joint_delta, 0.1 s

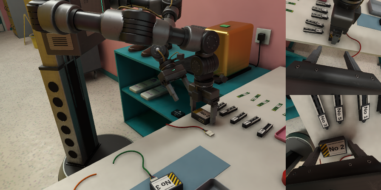R joints 86 14 -111 57 -70 8 84, 635 -212 20, 1 -1 -100, 78 -63 1, 89. L joints 82 -3 -108 90 -39 -42 -51, 551 -144 65, 55 -44 -71, -63 -78 0, 72. Torso joints 691. Camera 682 -1015 542, -29 83 -47, 95 29 -8

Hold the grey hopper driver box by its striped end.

R500500500498500502498501
